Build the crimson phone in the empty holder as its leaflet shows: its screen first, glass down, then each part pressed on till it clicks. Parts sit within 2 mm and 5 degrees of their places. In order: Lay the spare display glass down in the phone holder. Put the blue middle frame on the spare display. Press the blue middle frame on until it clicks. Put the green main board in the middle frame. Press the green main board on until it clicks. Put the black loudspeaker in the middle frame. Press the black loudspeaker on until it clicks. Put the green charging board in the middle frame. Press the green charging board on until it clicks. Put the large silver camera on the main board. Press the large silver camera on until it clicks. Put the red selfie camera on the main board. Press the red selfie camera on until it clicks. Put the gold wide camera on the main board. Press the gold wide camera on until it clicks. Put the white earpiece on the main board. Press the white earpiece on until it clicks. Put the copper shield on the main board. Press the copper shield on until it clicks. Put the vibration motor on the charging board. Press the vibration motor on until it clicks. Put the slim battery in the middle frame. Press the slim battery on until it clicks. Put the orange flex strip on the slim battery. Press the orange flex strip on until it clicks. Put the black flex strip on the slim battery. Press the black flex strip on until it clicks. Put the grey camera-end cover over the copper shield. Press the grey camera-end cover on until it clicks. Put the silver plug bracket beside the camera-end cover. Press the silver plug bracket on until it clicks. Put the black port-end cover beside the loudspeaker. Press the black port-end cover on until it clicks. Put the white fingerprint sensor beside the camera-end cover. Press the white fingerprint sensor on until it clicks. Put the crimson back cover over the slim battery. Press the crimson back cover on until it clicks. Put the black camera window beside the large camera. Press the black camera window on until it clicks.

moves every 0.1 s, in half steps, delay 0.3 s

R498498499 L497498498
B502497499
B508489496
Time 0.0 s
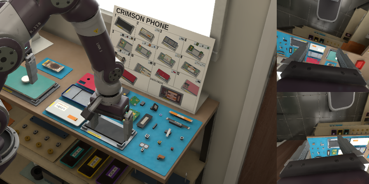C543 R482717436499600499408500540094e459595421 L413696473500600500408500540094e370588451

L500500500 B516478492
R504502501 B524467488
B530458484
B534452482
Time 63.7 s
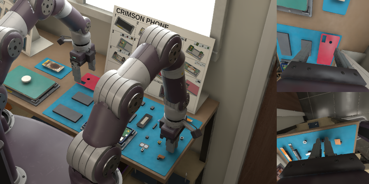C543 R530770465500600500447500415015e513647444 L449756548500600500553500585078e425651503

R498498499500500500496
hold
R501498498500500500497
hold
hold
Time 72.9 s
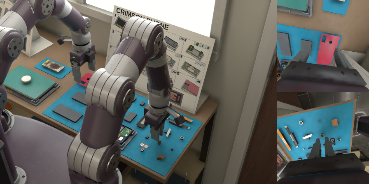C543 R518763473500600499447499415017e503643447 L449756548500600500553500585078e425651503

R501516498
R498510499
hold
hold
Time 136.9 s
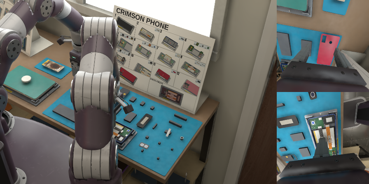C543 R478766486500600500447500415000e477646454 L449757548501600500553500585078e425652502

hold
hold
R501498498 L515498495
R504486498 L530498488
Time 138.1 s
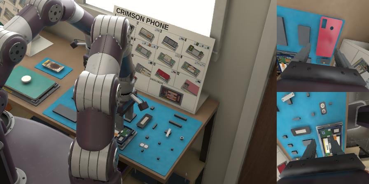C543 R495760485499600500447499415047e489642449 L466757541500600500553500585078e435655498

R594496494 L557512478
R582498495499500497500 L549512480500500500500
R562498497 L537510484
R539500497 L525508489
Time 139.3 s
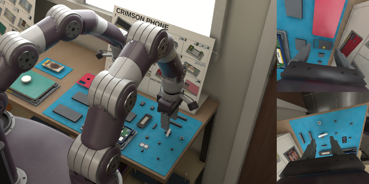C543 R528758483500600499447499415047e505645446 L486762533501600500553500585078e446663495

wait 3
L498510499
L498522499
L498528499
L498524499
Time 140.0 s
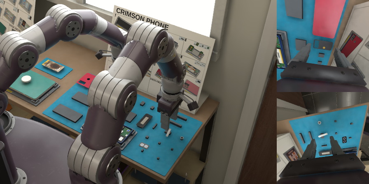C543 R528758483500600499447499415047e505645446 L486762533501600500553500585078e446663495

L497518498
L497510498
hold
hold
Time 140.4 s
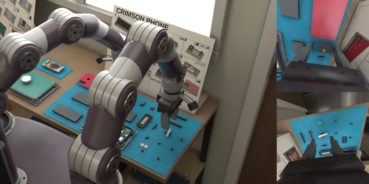C543 R528758483500600499447499415047e505645446 L486768533500600500553500585078e447667496

L498498499500498500497
hold
L498498499501500498497
L498498499501500498497
L498498499500500500497
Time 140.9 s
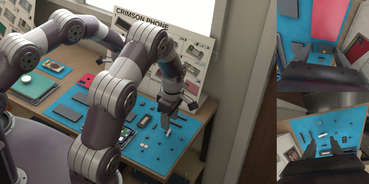C543 R528758483500600499447499415047e505645446 L486769533501600500552500585077e447667496

L499498497500500500497
hold
hold
L498494499
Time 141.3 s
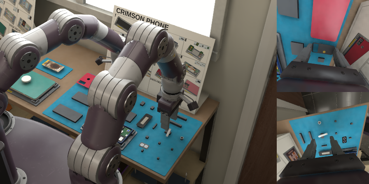C543 R528758483500600499447499415047e505645446 L486769533501600500552500585072e447667496

L498478499
L496462495
L488460481
L477470461
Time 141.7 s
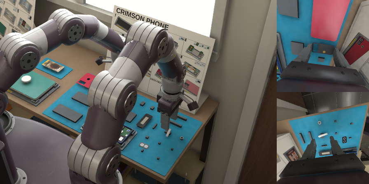C543 R528758483500600499447499415047e505645446 L486768533501600500552499585071e446666495

L465480440
L456486424499502502500
L453490417
L450494415
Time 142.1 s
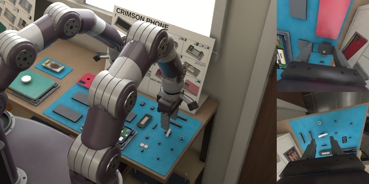C543 R528758483500600499447499415047e505645446 L483761528501600500552499585071e444656491

L452500416
L452504416
L456506424
L462508434497502501500
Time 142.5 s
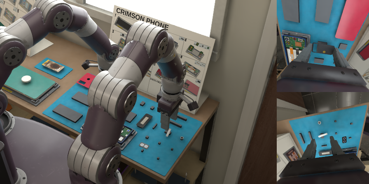C543 R528758483500600499447499415047e506645446 L473760512501600501553499585071e440647483

L471508451
L480506467
L488502484500500500500
hold
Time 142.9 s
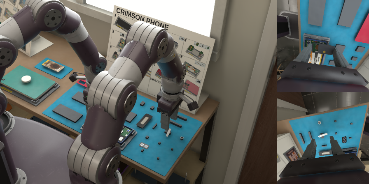C543 R528758483500600499447499415047e506645446 L466761498501600500553499585071e438643478

hold
hold
L499502497500500500495
L499504497
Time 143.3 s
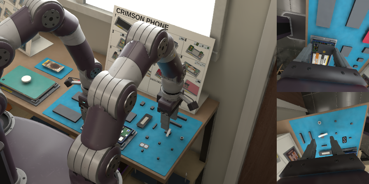C543 R528758483500600499447499415047e506645446 L463762494501600500553500585071e437642476

L501506498
L501506498
hold
L498502499500500500510
L498500499500500500506
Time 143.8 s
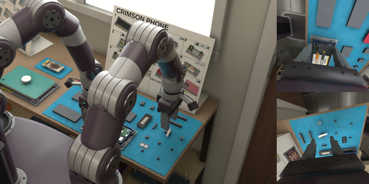C543 R528758483500600499447499415047e506645446 L463763494501600500553500585071e438644476

hold
L498498499
hold
L498494499
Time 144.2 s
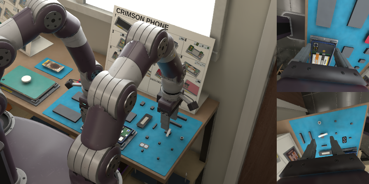C543 R528758483500600499447499415047e505645446 L463764494501600500553500585077e439644477

L498490499
L501492503
L500496507
L501500505
hold
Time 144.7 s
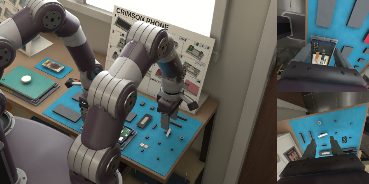C543 R528758483500600499447499415047e506645446 L464763494501600500553500585077e438643476

hold
L498498499500500500460
L498498499500500500460
L498498499500500500460
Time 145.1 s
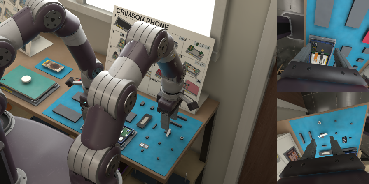C543 R528758483500600499447499415047e506645446 L464763495501600500553500585077e438643477

L498498499500500500463
hold
hold
hold
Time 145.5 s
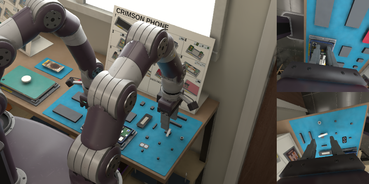C543 R528758483500600499447499415047e505645446 L464763495501600500553500585007e438643477

L498502499
L498506499
L498510499
L498512499
L498510499
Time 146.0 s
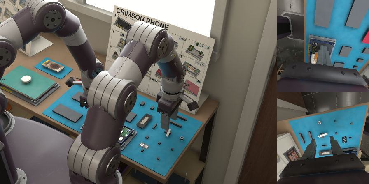C543 R528758483500600499447499415047e506645446 L464764495501600500553500585000e439644477

L498514499
hold
hold
hold
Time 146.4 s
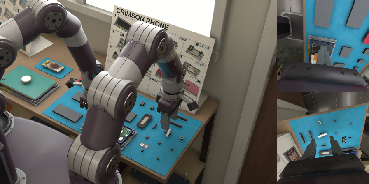C543 R528758483500600499447499415047e506645446 L464764495500600500553500585000e439645478

hold
R498500499500498500500 L497500498
R498502499500496500500 L497488501
R498504499500494500500 L495478520
R499504497500492500500 L491472543500500500540
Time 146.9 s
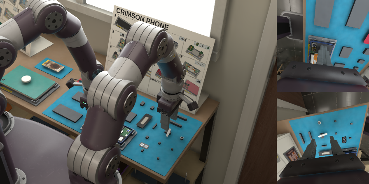C543 R528758483500600499447499415047e506646446 L464764495501600500553500585000e439645477

R498506499500492500500 L489474567500500500540
R498508499500492500500 L487476585500500500540
R498508499501492498500 L486480596500500500540
R498508499501492498500 L485484598502500501540
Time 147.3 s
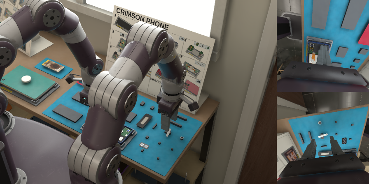C543 R528759483500600499452499412047e506646447 L463760501500600499553500585019e436643481

R498508499500492500500 L485488598503500499500
R498508499500492500500 L484492595
R499506497500492500500 L486496587
R498504499500492500500 L489498575
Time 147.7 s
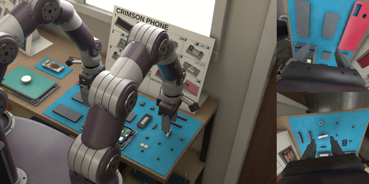C543 R528761483500600499457499410047e506648448 L461757521501600499553501585084e432646490

R498504499500492500500 L493500556
R498502499500494500500 L494500538
R499500497500496500500
L498498503
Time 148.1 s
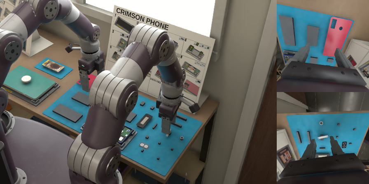C543 R528763483500600499462499407047e507649448 L458756538501600499553500585084e430651498

hold
L500498500
R500500500
R500512500
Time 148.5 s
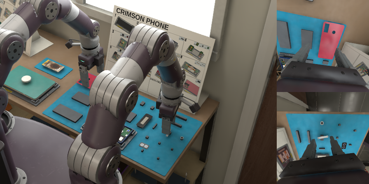C543 R528763483500600499464499407047e507649448 L458756542501600500553500585084e429652499

R499524497
R499528497
R499524497501500498500
R499516497
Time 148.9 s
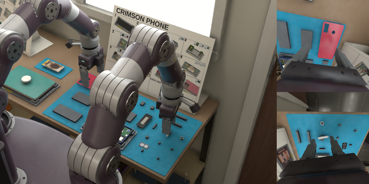C543 R528765483500600499464499407047e507651449 L458756542501600500553500585084e429652499

R499508497
hold
R498500499
R500500500500500500497
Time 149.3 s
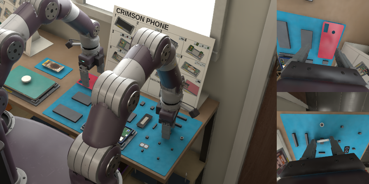C543 R528770483500600499464499407047e508653451 L458756542501600500553500585084e429652499

R500500500500500500496
hold
R499498497500500500497
hold
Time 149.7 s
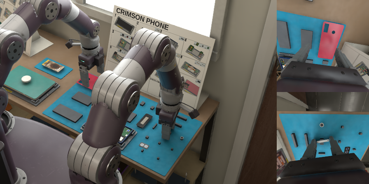C543 R528770483500600499464499407044e508654451 L458756542501600500553500585084e429652499

R498498499500500500497
R498498499
hold
R499494497500500500496
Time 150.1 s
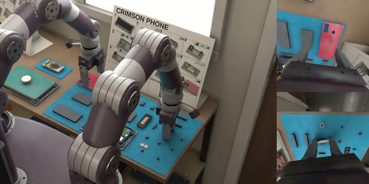C543 R528770483500600499464499407040e508654451 L458756542501600500553500585084e429652499

R499478497500500500509
R494462499
R474460501500502500500
R450472503500506500500
R422482508500506500500
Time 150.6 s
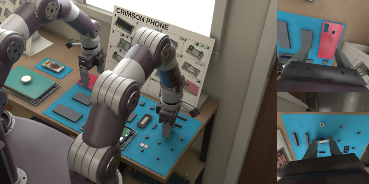C543 R528768483500600499464499407040e508653450 L458756542501600500553500585084e430652499

R403486508501508503500
R393490509501508503500
R393494509499508502500
R393498509499508502500 L499498497
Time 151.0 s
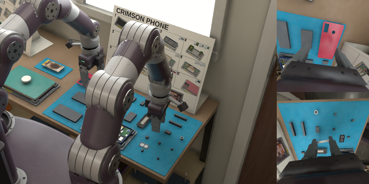C543 R514762485501600499460500408040e498646449 L458756542501600500553500585084e430652499

R391500508501508503500
R391502508501508503500
R395506509501508503500
R404508509501508503500
